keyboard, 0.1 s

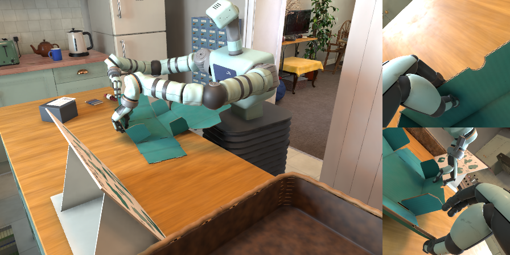R -346 426 1300, 8 92 -37, 19 -38 -90, 50, tips 13 8 105, 17 71 105, 3 71 105. L -271 476 1042, 12 94 31, 86 -26 45, 0, tips 13 -32 104, 18 -41 105, 3 -42 104. Base. Camera 522, -1 41 91, 100 1 0

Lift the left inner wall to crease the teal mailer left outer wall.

R> d7 r13 s14 i1 x2
